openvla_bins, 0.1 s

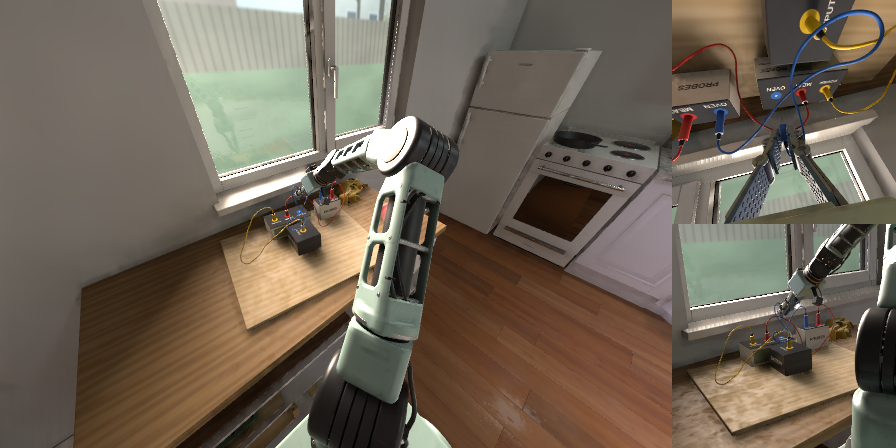R -142 -123 902, -52 19 83, -72 42 -55, 12. Base. Camera 640, 0 -79 -62

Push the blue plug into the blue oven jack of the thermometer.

127 134 135 129 127 127 0 128 128 128
